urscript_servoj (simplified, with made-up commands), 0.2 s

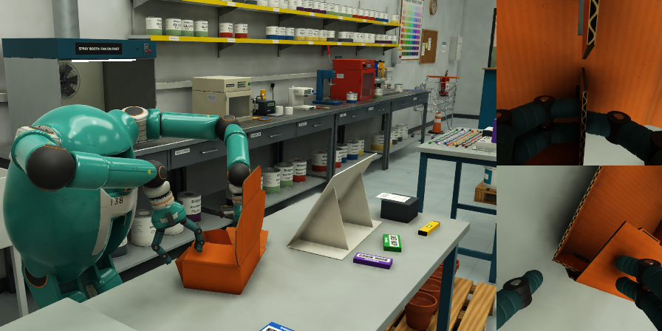R joints 90 67 -83 130 70 -63 49, 405 -126 903, 25 20 -95, 74 59 32, 69, tips 0 -44 144, 12 42 145, -12 43 145. L joints 91 48 -88 95 80 -70 -15, 502 125 834, 12 1 -99, -9 100 0, 0, tips 0 9 128, 12 -6 129, -12 -6 129. Torso joints 468. Base. Camera 990 -1254 1438, -33 92 -23, 94 34 1
right: servoj([1.5631, 1.1720, -1.4563, 2.2659, 1.2292, -1.1042, 0.8556])
right: rq_move(116)
right: set_thumb([0.000, -0.044, 0.144])
right: set_index([0.012, 0.042, 0.145])
right: set_middle([-0.012, 0.043, 0.145])
left: servoj([1.5799, 0.8379, -1.5398, 1.6661, 1.3891, -1.2164, -0.2662])
left: rq_move(255)
left: set_thumb([0.000, 0.009, 0.128])
left: set_index([0.012, -0.006, 0.129])
left: set_middle([-0.012, -0.006, 0.129])
set_torso([0.468])
set_base([0.000, 0.000, 0.0000])

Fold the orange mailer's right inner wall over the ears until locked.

right: servoj([1.5572, 1.1271, -1.4455, 2.2961, 1.1474, -1.1823, 1.0923])
right: rq_move(118)
right: set_thumb([0.000, -0.043, 0.144])
right: set_index([0.012, 0.040, 0.145])
right: set_middle([-0.012, 0.044, 0.146])
left: servoj([1.5699, 0.8333, -1.5481, 1.6614, 1.3836, -1.2110, -0.2661])
left: set_thumb([0.000, -0.002, 0.121])
left: set_index([0.012, 0.004, 0.125])
left: set_middle([-0.012, 0.003, 0.125])
set_base([0.000, 0.000, -0.0001])
